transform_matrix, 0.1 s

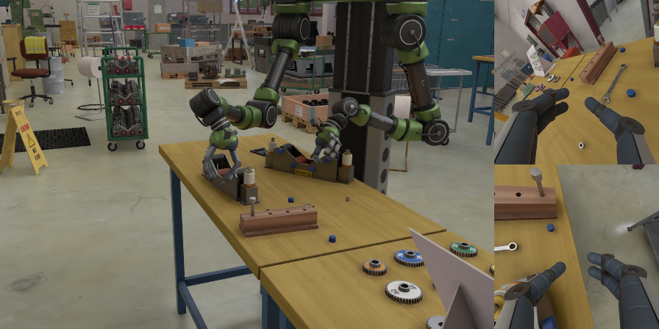R 690 -79 109, 45 24 -86, 75 -63 21, 31, tips 0 -25 145, 12 24 147, -12 24 147. L 420 127 143, 86 38 -33, 8 -75 -65, 23, tips 0 21 146, 12 -19 147, -12 -19 147. Base. Camera 1764 840 595, -76 -58 -30, -61 80 0
right matrix: 0.489 0.748 0.449 0.690 0.738 -0.629 0.244 -0.079 0.465 0.211 -0.860 0.109; gripper: 0.031; thumb: 0.000 -0.025 0.145; index: 0.012 0.024 0.147; middle: -0.012 0.024 0.147
left matrix: 0.497 0.084 0.864 0.420 -0.535 -0.754 0.381 0.127 0.683 -0.652 -0.329 0.143; gripper: 0.023; thumb: 0.000 0.021 0.146; index: 0.012 -0.019 0.147; middle: -0.012 -0.019 0.147
base: 0.000 0.000 0.000

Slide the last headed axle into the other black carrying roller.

right matrix: 0.312 0.776 0.549 0.693 0.830 -0.504 0.240 -0.074 0.463 0.380 -0.801 0.118; thumb: 0.000 -0.024 0.145
left matrix: 0.497 0.084 0.864 0.420 -0.535 -0.754 0.381 0.127 0.683 -0.652 -0.330 0.143
